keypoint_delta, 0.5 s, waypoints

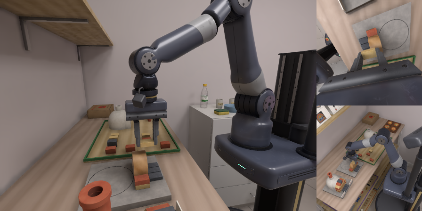R -37 199 413, 0 100 0, -98 0 -22, 39. Base. Camera 335, 0 22 98, 100 1 0

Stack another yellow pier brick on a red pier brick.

R488554451494499500505499501 B500500500
